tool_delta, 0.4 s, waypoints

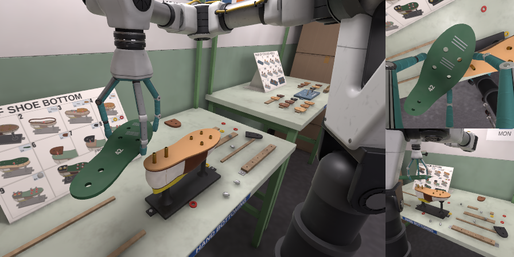R -126 246 426, -2 100 -1, 100 2 -5, 116, tips 0 -66 199, 56 31 200, -55 31 200. Base. Camera 482, 2 45 89, 100 -5 0

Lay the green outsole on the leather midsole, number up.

R592631476499500559485t500512500i491491500m509491500 B500500500
